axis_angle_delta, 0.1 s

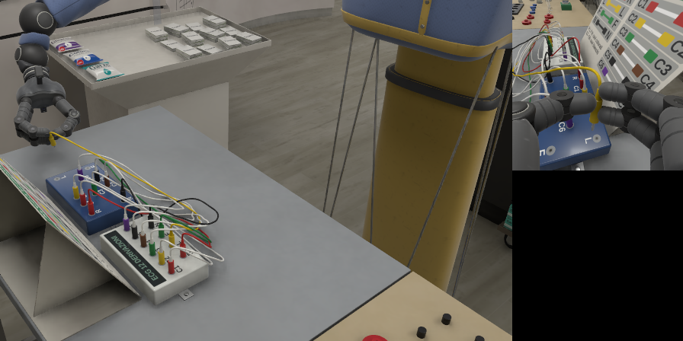R 802 -513 154, 38 84 -40, 91 -42 -1, 1, tips 0 -13 158, 15 10 160, -15 11 160. Base. Camera 1382 606 836, -64 -55 -54, -67 75 3

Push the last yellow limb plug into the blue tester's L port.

position: 0.9 0.0 -3.0; rotation: 0.81 -0.45 -0.38 15.6; gripper: 0.0; thumb: 0.0 1.6 -1.0; index: 0.0 -1.2 -0.7; middle: 0.0 -1.4 -0.7
base: 0.0 0.0 0.0
